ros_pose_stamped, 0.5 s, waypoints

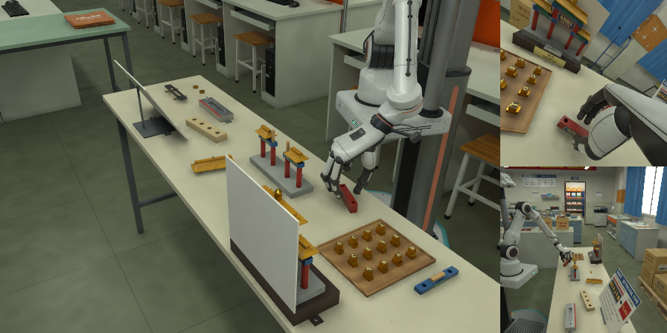R 343 466 45, 3 0 -100, 100 0 3, 35, tips 21 38 176, 34 94 178, 9 95 178, -14 57 94, -31 56 84. Base. Camera 789 1483 781, -14 -84 -52, -98 18 -2
pose: {position: {x: 0.3429, y: 0.4657, z: 0.0448}, orientation: {x: 0.707, y: 0.707, z: 0.008, w: 0.010}}
gripper: {position: 0.0346}
thumb: {thumb_x: 0.0214, thumb_y: 0.0383, thumb_z: 0.1761}
index: {index_x: 0.0335, index_y: 0.0939, index_z: 0.1777}
middle: {middle_x: 0.0085, middle_y: 0.0946, middle_z: 0.1776}
ring: {ring_x: -0.0140, ring_y: 0.0570, ring_z: 0.0936}
little: {little_x: -0.0306, little_y: 0.0556, little_z: 0.0844}
base: {forward: 0.0000, left: 0.0000, turn_left: 0.000}

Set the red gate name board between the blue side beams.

pose: {position: {x: 0.3427, y: 0.4656, z: 0.0282}, orientation: {x: 0.707, y: 0.707, z: 0.009, w: 0.010}}
gripper: {position: 0.0347}
thumb: {thumb_x: 0.0209, thumb_y: 0.0379, thumb_z: 0.1766}
index: {index_x: 0.0335, index_y: 0.0933, index_z: 0.1778}
middle: {middle_x: 0.0085, middle_y: 0.0949, middle_z: 0.1776}
ring: {ring_x: -0.0140, ring_y: 0.0570, ring_z: 0.0928}
little: {little_x: -0.0304, little_y: 0.0556, little_z: 0.0845}
base: {forward: 0.0001, left: -0.0002, turn_left: 0.000}
